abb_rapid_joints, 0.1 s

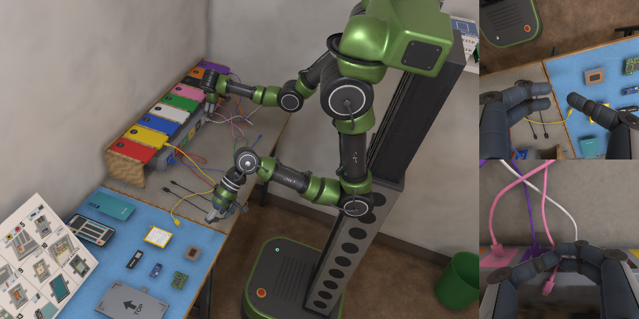R joints -4 23 69 -42 -89 -89, 630 -261 59, 7 -3 -100, -8 100 -3, 0, tips 0 -7 130, 12 5 131, -12 6 131. L joints 12 -26 133 -33 -81 -123, 328 331 122, 8 1 -100, 34 94 3, 18, tips 0 18 129, 12 -17 131, -12 -17 131. Torso joints 749. Base. Camera 83 1015 1063, 21 -70 -68, -93 -36 9
T_ROB_R: MoveAbsJ [-4.0,23.4,69.3,-42.0,-88.6,-89.4], vmax, fine, tool0;
T_ROB_R: g_MoveTo 0.0;
T_ROB_R: Set_thumb [0.0,-7.3,130.4];
T_ROB_R: Set_index [11.5,5.1,131.0];
T_ROB_R: Set_middle [-11.5,6.5,131.3];
T_ROB_L: MoveAbsJ [11.7,-25.9,133.1,-33.2,-80.7,-122.8], vmax, fine, tool0;
T_ROB_L: g_MoveTo 18.5;
T_ROB_L: Set_thumb [0.0,18.2,129.2];
T_ROB_L: Set_index [11.5,-17.3,130.7];
T_ROB_L: Set_middle [-11.5,-17.5,130.9];
Set_torso [749.0];
Set_base [0.0,0.0,0.0];

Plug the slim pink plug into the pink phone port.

T_ROB_R: Set_thumb [0.0,-2.0,127.2];
T_ROB_R: Set_index [11.5,1.9,129.0];
T_ROB_R: Set_middle [-11.5,2.4,129.1];
T_ROB_L: g_MoveTo 18.3;
T_ROB_L: Set_thumb [0.0,18.3,129.1];
T_ROB_L: Set_index [11.5,-16.6,130.8];
T_ROB_L: Set_middle [-11.5,-17.6,130.8];
Set_base [0.2,0.1,0.0];
